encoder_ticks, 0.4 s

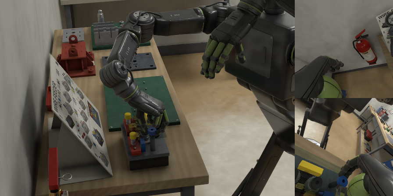R joints 95 14 -103 63 -44 88 77, 473 -29 994, 2 1 -100, -84 54 -1, 18, tips 15 30 124, 24 62 125, 7 65 126, -10 43 56, -22 42 51. L joints 128 54 -80 113 95 -100 60, 402 211 1278, 0 0 -100, -100 0 0, 96, tips 15 12 123, 21 -106 124, 4 -106 125, -13 -107 122, -28 -104 102. Torso joints 448. Base. Camera 1109 1028 1766, -45 -76 -47, -85 53 -4
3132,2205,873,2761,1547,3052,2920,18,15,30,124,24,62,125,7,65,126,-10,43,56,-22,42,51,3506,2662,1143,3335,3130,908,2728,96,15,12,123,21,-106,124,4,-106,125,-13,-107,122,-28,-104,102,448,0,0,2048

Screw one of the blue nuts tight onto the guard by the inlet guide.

3215,2383,781,3073,1481,2595,3488,3,14,42,121,23,60,124,6,57,123,-11,43,56,-21,42,51,3505,2661,1143,3332,3129,908,2726,96,15,12,123,21,-106,124,4,-106,125,-13,-107,122,-28,-104,102,448,0,0,2048
